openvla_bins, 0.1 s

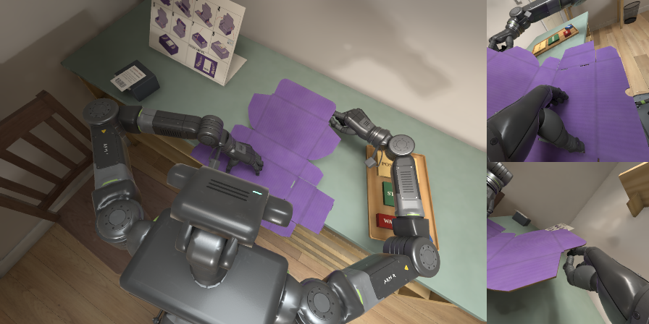R 319 -136 836, -46 -12 88, -50 -78 -37, 0, tips 33 78 95, 29 111 122, 6 40 64, -10 37 59, -22 37 54. L -1 33 842, -4 56 83, -100 -4 -2, 92, tips 15 7 124, 22 -100 125, 4 -99 125, -13 -101 121, -27 -98 106. Base. Camera 1602, 5 -40 -91

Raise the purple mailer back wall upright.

121 133 112 130 124 125 0 128 128 128 128 128 128 128 128 128 128 128 128 128 128 128 128 128 128 128 128 128 248 128 128 128 128 128 128 128 128 128 128 128 128 128 128 128 128 128 128
